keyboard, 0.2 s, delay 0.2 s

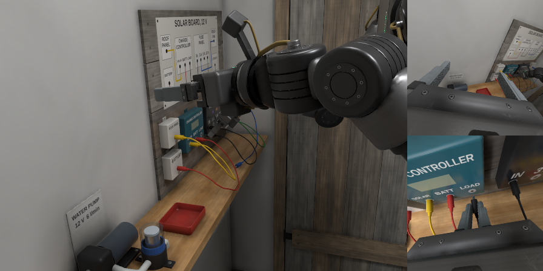R 10 409 1264, -61 75 24, 35 -1 94, 14. L -29 106 580, -69 15 71, 72 1 70, 110. Base. Camera 553, -2 31 95, 100 6 0

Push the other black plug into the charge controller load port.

R> a7 w2 x13
